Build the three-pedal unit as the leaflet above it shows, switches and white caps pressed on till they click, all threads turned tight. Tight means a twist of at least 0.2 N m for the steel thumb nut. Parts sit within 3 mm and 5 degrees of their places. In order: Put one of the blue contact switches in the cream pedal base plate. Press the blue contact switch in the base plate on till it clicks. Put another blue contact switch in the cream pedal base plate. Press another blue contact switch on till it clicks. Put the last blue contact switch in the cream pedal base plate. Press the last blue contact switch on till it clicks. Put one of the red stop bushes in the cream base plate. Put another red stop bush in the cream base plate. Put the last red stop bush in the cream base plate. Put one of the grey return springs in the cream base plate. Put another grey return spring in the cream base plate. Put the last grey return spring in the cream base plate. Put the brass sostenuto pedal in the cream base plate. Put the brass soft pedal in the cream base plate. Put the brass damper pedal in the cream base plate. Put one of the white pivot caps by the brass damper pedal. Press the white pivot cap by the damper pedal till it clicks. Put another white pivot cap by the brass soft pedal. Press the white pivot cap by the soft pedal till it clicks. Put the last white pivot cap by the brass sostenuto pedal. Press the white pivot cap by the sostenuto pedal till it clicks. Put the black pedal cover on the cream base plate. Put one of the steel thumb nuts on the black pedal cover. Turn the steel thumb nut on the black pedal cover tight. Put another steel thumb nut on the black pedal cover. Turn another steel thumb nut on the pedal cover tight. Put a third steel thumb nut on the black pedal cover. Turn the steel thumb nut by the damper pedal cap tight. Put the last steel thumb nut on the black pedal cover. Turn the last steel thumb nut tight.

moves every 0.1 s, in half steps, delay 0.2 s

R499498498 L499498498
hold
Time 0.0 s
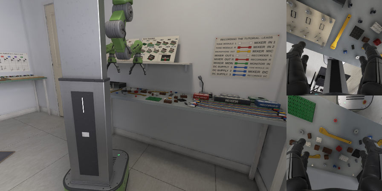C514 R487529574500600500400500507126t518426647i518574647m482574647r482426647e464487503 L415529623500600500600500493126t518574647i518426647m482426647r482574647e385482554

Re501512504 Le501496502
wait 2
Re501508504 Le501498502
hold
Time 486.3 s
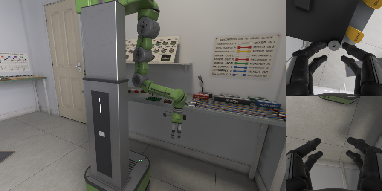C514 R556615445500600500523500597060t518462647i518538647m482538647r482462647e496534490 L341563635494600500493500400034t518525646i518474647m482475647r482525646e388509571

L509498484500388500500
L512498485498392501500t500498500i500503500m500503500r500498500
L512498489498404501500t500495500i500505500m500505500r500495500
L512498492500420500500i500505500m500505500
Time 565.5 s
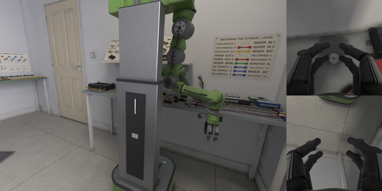C514 R610615442500600500523500597060t518462647i518538647m482538647r482462647e550535487 L610568596537577552582500443018t518517646i518483647m482480647r482520649e514517536

Lm500506499r500494498
Lm500506498r500494497
L496496501m500507498
L488496503500498500500r500494497
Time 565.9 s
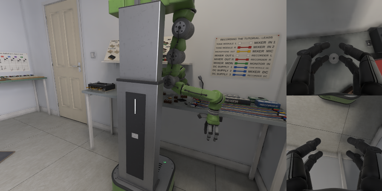C514 R610615442500600500523500597060t518462647i518538647m482538647r482462647e550535487 L610568596537577553582500443018t518517646i518483647m482480648r482519648e514517536

L477496509500494500500m500508497
L458494516500490500500r500493497
L442494525502488499500m500508497
L434492528502486499500
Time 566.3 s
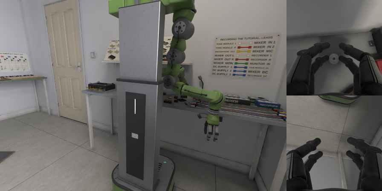C514 R610615442500600500523500597060t518462647i518538647m482538647r482462647e550535487 L606567597535577553584499445018t518517646i518483647m482481647r482519647e513518536

L433492529502484499500m500508497r500492498
L431492527502484499500m500509497
L431494527503484501500
L433494526501484502500m500509497r500491498
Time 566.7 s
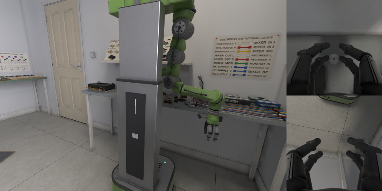C514 R610615442500600500523500597060t518462647i518538647m482538647r482462647e550535487 L593566604530576557589499455018t518517646i518483647m482481647r482519646e505521535

L433492526498482501500
L430494526498482501500m500510497r500490498
L430494526500484500500
L431494523503484501500
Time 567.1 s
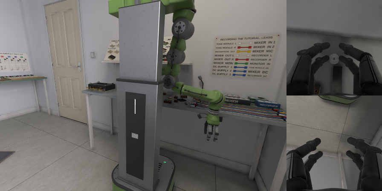C514 R610615442500600500523500597060t518462647i518538647m482538647r482462647e550535486 L578565610523576560594499466018t518517646i518483647m482481647r482519647e497523534

L430492521504484499500r500489497
L430492521504484499500m500511497
L430494521503484501500r500489496
L431494520501484502500r500489496
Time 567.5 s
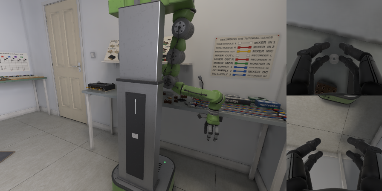C514 R610615442500600500523500597060t518462647i518538647m482538647r482462647e550535486 L563563615516575564597499477018t518517646i518483647m482481647r482519647e490524532

L431492520498484501500m500512496
L430494518498484501500r500489496
L429494517498484501500
L429494517500484500500m500513496
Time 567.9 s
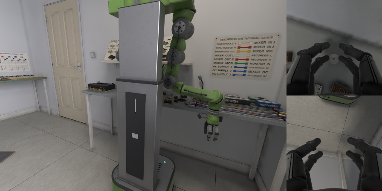C514 R610615442500600500523500597060t518462647i518538647m482538647r482462647e550535486 L550562619510575565599499486018t518517646i518483647m482481647r482518647e485525530

L430494514500484500500r500488496
L429494512498484501500m500514495
L429492512494484502500r500488495
L429494512493484500500
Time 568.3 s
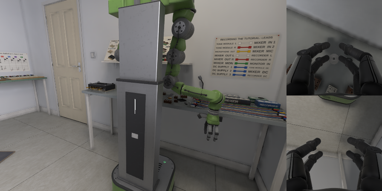C514 R610615442500600500523500597060t518462647i518538647m482538647r482462647e550535486 L533561624502576565600499499018t518517646i518483647m482481647r482518647e480525528

L429494512496482501500m500514495
L424494508496482501500
L419492509498482501500m500515495
L408492507498480501500r500487496
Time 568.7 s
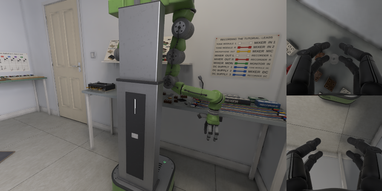C514 R610615442500600500523500597060t518462647i518538647m482538647r482462647e550535486 L518560626494579561599499511018t518517646i518483647m482481647r482518646e477525527

L398490506498476501500
L391490504498476501500m500515494
L390490502498476501500
L390492498498474501500m500515494r500486495
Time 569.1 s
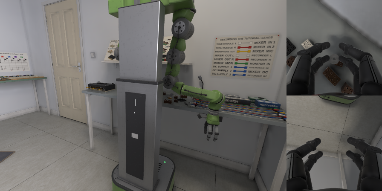C514 R610615442500600500523500597060t518462647i518538647m482538647r482462647e550535486 L497558628485580558596499526018t518517646i518483647m482482647r482519647e474525524

L390490495500474500500
L391492492500474500500r500485495
L390490490499474503500
L390490488499474503500
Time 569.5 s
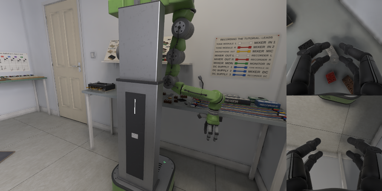C514 R610615442500600500523500597060t518462647i518538647m482538647r482462647e550535486 L473557628475580554590499543018t518517646i518483647m482482646r482519647e473524521

L392490487498474501500r500484495
L392490484498474501500
L391490482498474501500
L392490479498474501500m500515494r500483494
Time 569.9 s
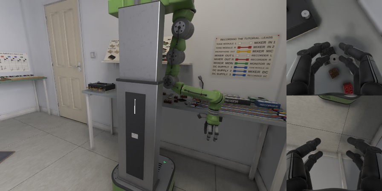C514 R610615442500600500523500597060t518462647i518538647m482538647r482462647e550535486 L449555626466581548581499559018t518517646i518483647m482482646r482519647e473524521

L394490475498474501500
L394490473500472500500
L395490470500472500500
L397490469498474501500
